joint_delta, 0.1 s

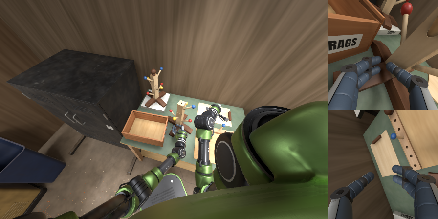R joints 24 -19 140 -50 -56 -144, 365 -495 284, 23 -62 -75, -40 65 -65, 36, tips 0 -27 145, 12 26 147, -12 26 147. L joints -66 17 51 -126 -33 -103, 470 -277 62, 92 -10 -39, 9 -89 44, 10, tips 0 14 145, 12 -13 147, -12 -12 147. Torso joints 665. Camera 98 -26 882, 56 -22 -80, -36 -93 0

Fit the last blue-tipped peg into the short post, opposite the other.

R636517480645513490501t500500500i500500500m500500500 L501505478476489532506t500500500i500500499m500489503
